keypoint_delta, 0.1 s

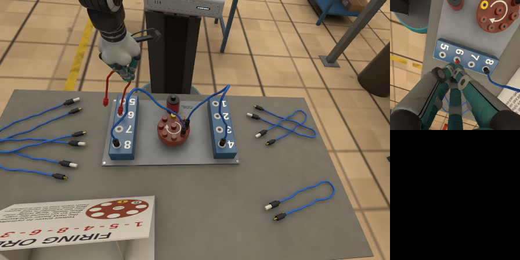R -146 473 487, 6 99 14, -54 15 -83, 3, tips 0 -10 150, 7 -3 151, 5 7 151, -4 8 151, -10 -5 152. Base. Camera 1537, 10 84 54, 99 -12 0

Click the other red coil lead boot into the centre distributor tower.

R499505499505499506497501495t500519490i478508487m485481488r513480487l525510487 B500500500
